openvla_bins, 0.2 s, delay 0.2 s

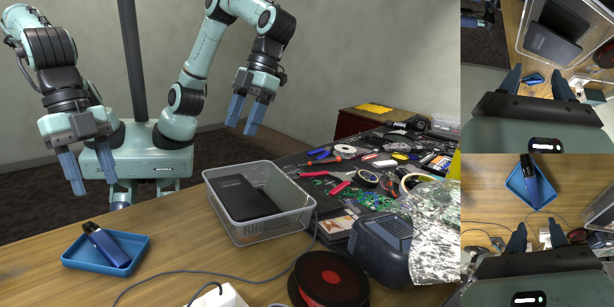R -230 49 503, 25 95 16, 68 -29 68, 45. L 23 -62 664, -33 93 19, 57 35 -74, 60. Camera 1257, 3 -91 -42

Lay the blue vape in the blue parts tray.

done
